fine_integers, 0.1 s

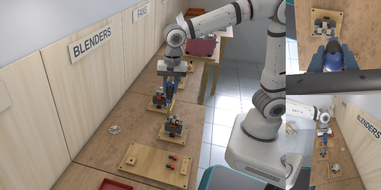R 440 230 251, 0 0 -100, 92 39 0, 31. Camera 185 915 695, 41 -73 -55, -87 -49 0
44030,22996,25148,17362,26167,-68,3094

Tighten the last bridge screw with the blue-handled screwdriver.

44452,23005,25028,23642,20687,-72,2152
